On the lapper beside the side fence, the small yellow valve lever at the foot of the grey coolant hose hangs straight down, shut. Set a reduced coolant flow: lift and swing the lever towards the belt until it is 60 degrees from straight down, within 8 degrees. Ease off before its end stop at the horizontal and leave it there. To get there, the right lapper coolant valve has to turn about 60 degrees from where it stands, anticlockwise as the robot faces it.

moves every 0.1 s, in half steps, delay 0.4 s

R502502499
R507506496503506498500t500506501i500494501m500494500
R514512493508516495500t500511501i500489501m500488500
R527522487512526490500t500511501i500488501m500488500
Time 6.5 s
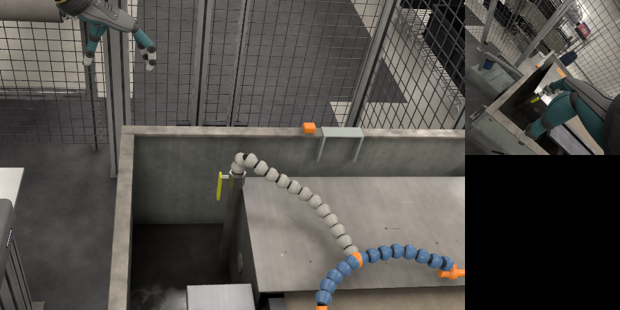C542 R465623437500600500599500510080t513490603i518589604m503590605e379607390

R537532483516534487500t500511500i500490500m500488500
R543540479516538485500t500506500i500497500m500499500
R543546479516540485500t501522499i500487500m500494500
R542550480516540485500t500502500i500498500m500497500
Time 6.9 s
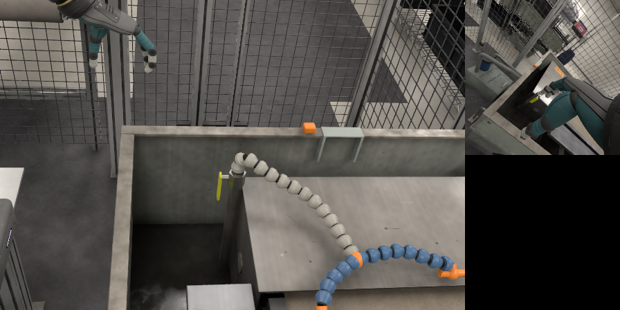C542 R466624436502600503600498505070t513498605i518580606m503581605e379607390

R540552484516538485500t501514498i500491499m500492499
R540554484516538485500t500492500i500504500m500499500
R538554485517538486500i500504500m500501500
R535554484517540486500
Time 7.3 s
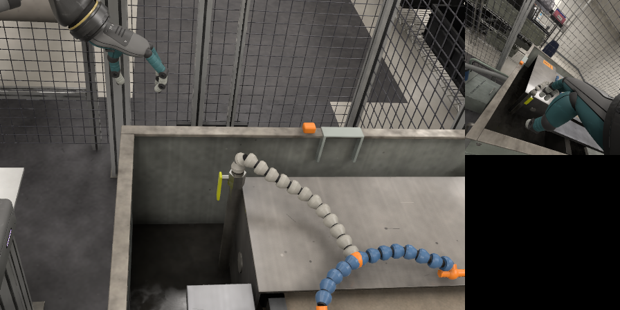C542 R474631433513599511598490480045t513513605i518569606m503573605e377607390

R533556485516540485500
R535556487518540484500
R536558489518538484500
R534556490518538484500
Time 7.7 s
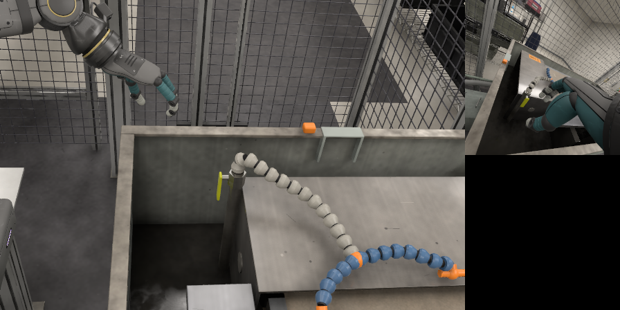C542 R481640431525595517589485456049t513509605i518571606m503571605e378607391

R534558490516540485500
R532558491517540486500
R532558491517540486500
R533558493518540484500
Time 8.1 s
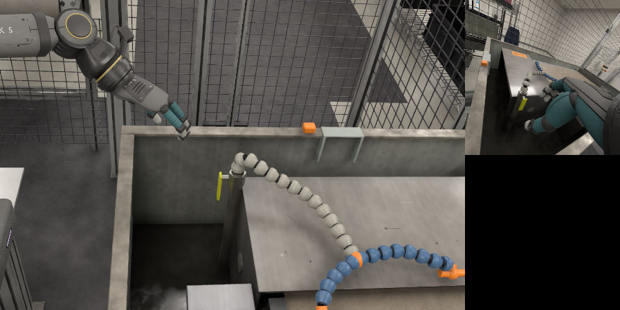C542 R487650429538590519574483435052t513507605i518572606m503572605e382607392

R534558494518540484500
R536554496518538484500
R533550495517538486500
R527542497516534487500
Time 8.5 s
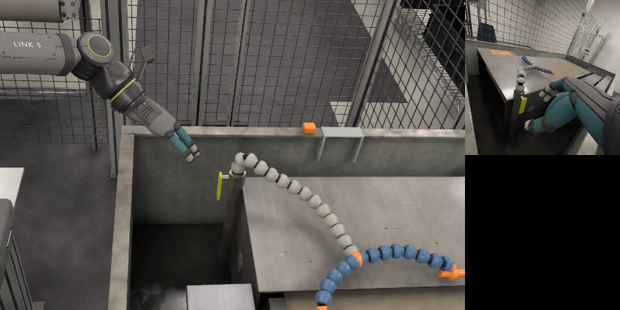C542 R494659427550585517554485417052t513507605i518572606m503572605e392608394

R522536497512530490500
R516524499509520492500
hold
hold
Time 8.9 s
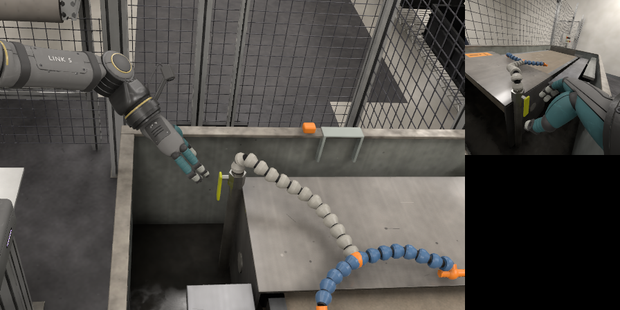C542 R500668427562578512531491405052t513507605i518572606m503572605e404611396

hold
hold
hold
R501504497
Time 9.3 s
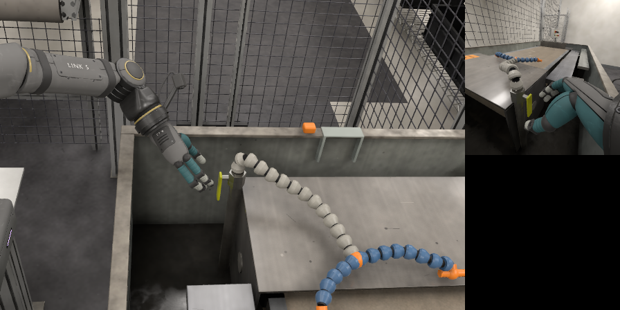C542 R503672427566574509519494402052t513507605i518572606m503572605e411614398

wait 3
R513514494500502500500
R525528491
R536538486500502500500
R538540482
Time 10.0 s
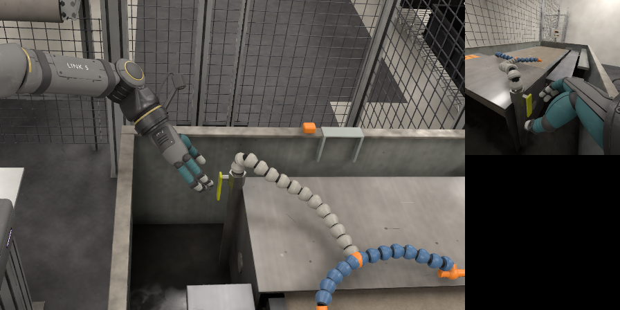C542 R503672426566574509519494402052t513507605i518572606m503572605e411614398

R536536479
R531532478
R521522474
R513516472
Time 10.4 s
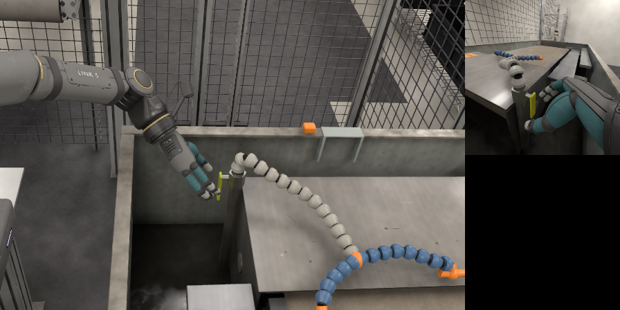C542 R506676425566574508518494402052t513507605i518572606m503572605e414616399

R506508470
R504508469
R503504467
R504502466t499504500
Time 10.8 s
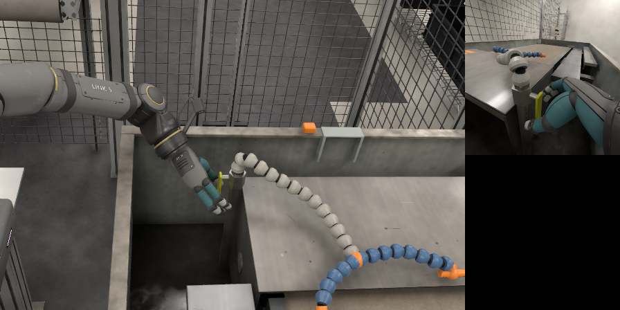C542 R512681421566574508518494402052t513507605i518572606m503572605e418618399

R505498463t498508500
R505494463t498511500
R504490466t499512500
R504488469t500512500
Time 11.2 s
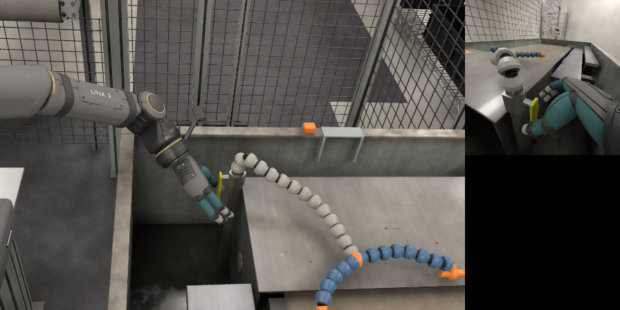C542 R513682417566574509519494402060t514499604i518572606m503572605e418617397

R502490475t502512500
R501492480t503512501
Rt505512501
R502496489t506512501
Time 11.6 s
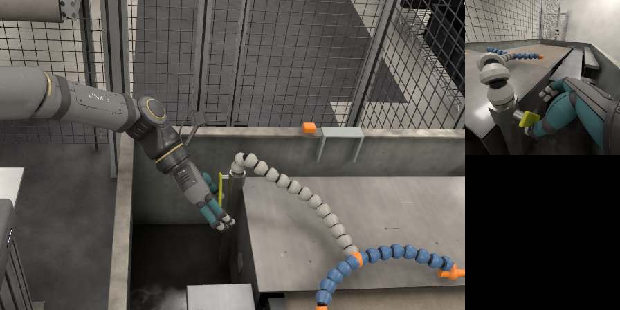C542 R513681412566574508519494402057t510502604i518572606m503572605e416616396

hold
Rt507511500
Rt508511500
hold
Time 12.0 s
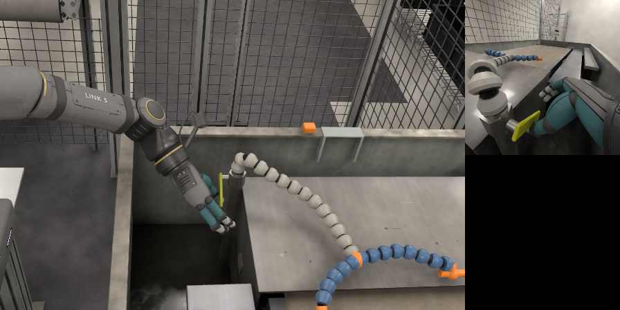C542 R513680410566574508519494402053t509505604i518572606m503572605e415616395

Rt508510500
Rt509510500
R501500494t509505501i500504500m500504500
R490500495t509498502i500509500m500510500
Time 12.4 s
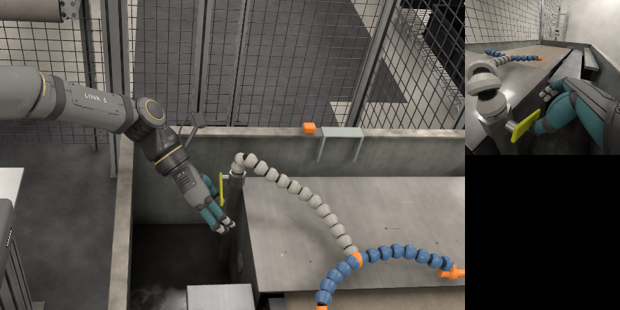C542 R513680410566574508519494402051t510507604i518572606m503572605e415616395

R477496498t509491501i500514499m500515500
R463484502t508487499m500514500
R453466512t505487498i500508499
R445442519t500490497
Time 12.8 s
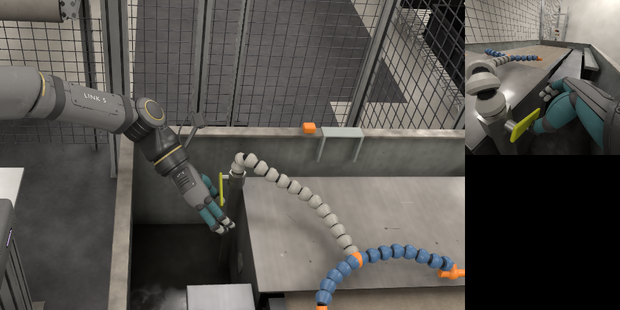C542 R513680410566574508519494402055t512506605i518574606m503574605e415615395

R444420524t494495499
R447400528
R450394530t495500500
R458394530
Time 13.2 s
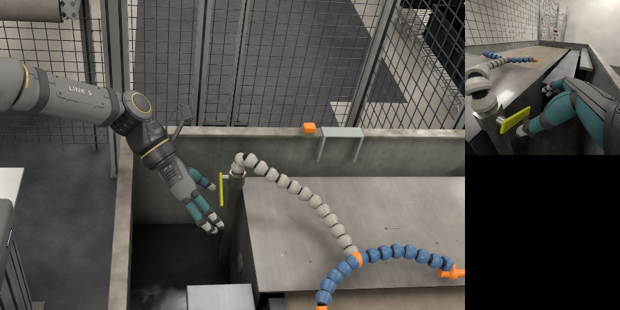C542 R506676411567574508518494402080t520492604i518588604m503589605e410613394

R464404529
R472424523
R482448516
R493474507
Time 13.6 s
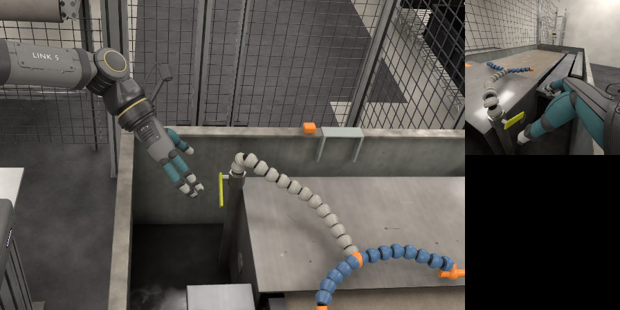C542 R496658416567574508518494402080t514489603i518589604m503590605e397609394

hold
hold
hold
hold
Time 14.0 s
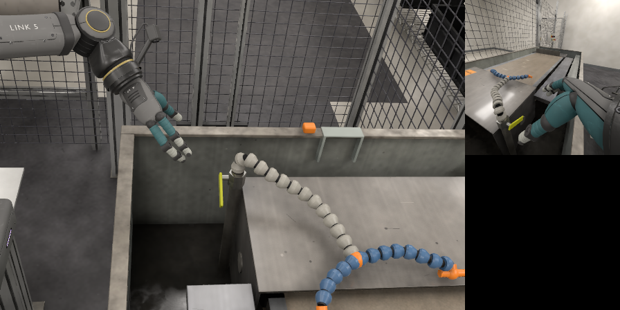C542 R491644420566574508518494402080t513489603i518589604m503590605e392608394

hold
hold
hold
hold
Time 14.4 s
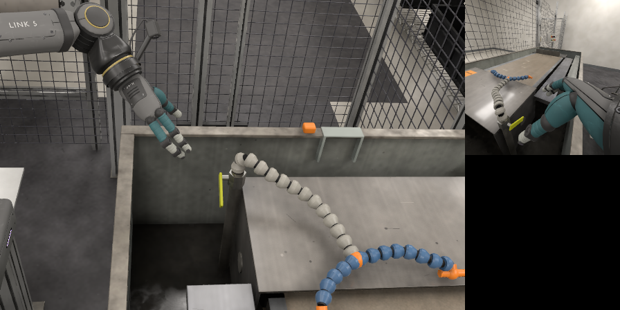C542 R491644420566574508518494402080t513489603i518589604m503590605e392608394

hold
hold
hold
hold
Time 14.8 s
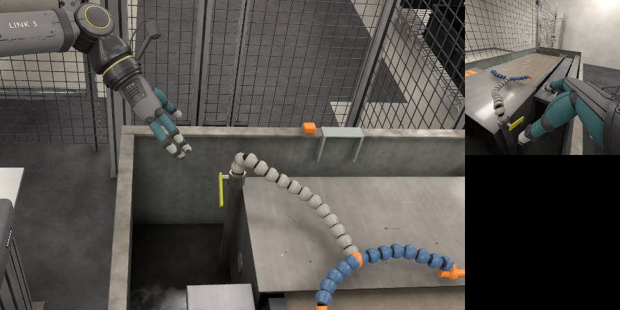C542 R491644420566574508518494402080t513489603i518589604m503590605e392608394

done
